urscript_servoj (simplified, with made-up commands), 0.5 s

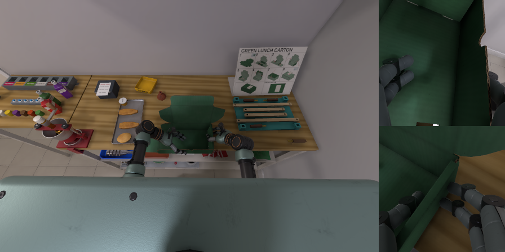R joints -17 -3 106 26 -56 44, 452 -132 48, 56 39 -73, 58 -82 1, 24, tips 0 -32 145, 12 15 147, -12 4 147. L joints -2 -4 87 46 -92 13, 379 36 38, -10 -76 -64, -95 -12 28, 81, tips 0 51 146, 12 -46 147, -12 -47 146. Torso joints 818. Base. Head 1 62. Camera 115 -1 760, 47 1 -88, 1 -100 0
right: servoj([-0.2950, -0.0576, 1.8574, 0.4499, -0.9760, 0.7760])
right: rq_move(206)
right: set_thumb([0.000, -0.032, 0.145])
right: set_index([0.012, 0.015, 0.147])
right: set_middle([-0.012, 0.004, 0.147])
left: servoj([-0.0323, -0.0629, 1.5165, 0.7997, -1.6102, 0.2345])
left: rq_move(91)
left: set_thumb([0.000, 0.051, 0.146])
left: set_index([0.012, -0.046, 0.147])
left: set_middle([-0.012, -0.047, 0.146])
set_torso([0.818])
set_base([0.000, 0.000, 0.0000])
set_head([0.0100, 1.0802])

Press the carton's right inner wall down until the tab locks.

right: servoj([-0.3370, -0.1165, 1.8793, 0.3719, -0.9376, 0.8157])
right: rq_move(190)
right: set_thumb([0.000, -0.024, 0.145])
right: set_index([0.012, 0.025, 0.146])
right: set_middle([-0.012, 0.025, 0.147])
left: servoj([-0.0232, -0.0651, 1.4747, 0.7926, -1.6155, 0.2467])
left: rq_move(92)
left: set_thumb([0.000, 0.049, 0.145])
left: set_index([0.012, -0.047, 0.147])
left: set_middle([-0.012, -0.049, 0.147])
